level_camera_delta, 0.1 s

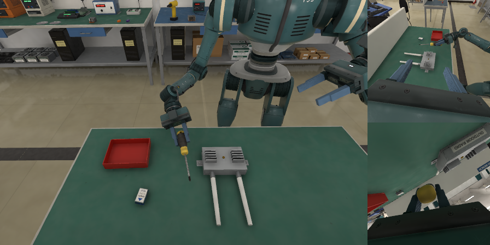R -13 519 450, 26 39 -88, 93 -33 12, 33. L 357 304 436, -85 51 -13, -4 19 98, 80. Base. Camera 591, -1 69 73, 100 1 0

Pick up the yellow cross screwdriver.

R525472492514491464467 L497559491507498496490 B500500500
